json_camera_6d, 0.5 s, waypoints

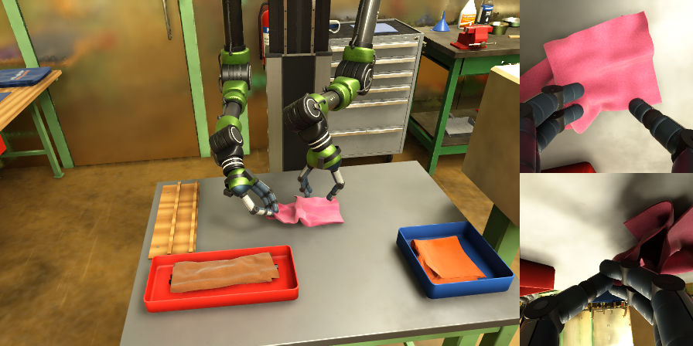R 28 106 1052, 69 72 9, 42 -50 75, 0, tips 0 -2 141, 12 2 143, -12 8 145. L 165 56 1071, -3 85 53, 93 22 -30, 43, tips 0 31 146, 12 -30 147, -12 -30 146. Base. Camera 1560, -4 -84 -54
{"right": {"position": [0.028, 0.106, 1.052], "rotation": [-0.591, 0.477, 0.651, 0.424, -0.502, 0.754], "gripper": 0.000, "thumb": [0.000, -0.002, 0.141], "index": [0.012, 0.002, 0.143], "middle": [-0.012, 0.008, 0.145]}, "left": {"position": [0.165, 0.056, 1.071], "rotation": [0.371, -0.481, 0.794, 0.928, 0.222, -0.299], "gripper": 0.043, "thumb": [0.000, 0.031, 0.146], "index": [0.012, -0.030, 0.147], "middle": [-0.012, -0.030, 0.146]}, "base": [0.000, 0.000, 0.000]}

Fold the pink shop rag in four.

{"right": {"position": [0.029, 0.106, 1.052], "rotation": [-0.589, 0.483, 0.648, 0.419, -0.504, 0.756], "gripper": 0.000, "thumb": [0.000, 0.010, 0.134], "index": [0.012, -0.006, 0.139], "middle": [-0.012, -0.007, 0.138]}, "left": {"position": [0.191, 0.059, 1.068], "rotation": [0.679, -0.384, 0.626, 0.734, 0.377, -0.565], "gripper": 0.041, "thumb": [0.000, 0.030, 0.145], "index": [0.012, -0.028, 0.146], "middle": [-0.012, -0.028, 0.146]}, "base": [-0.001, 0.000, 0.000]}
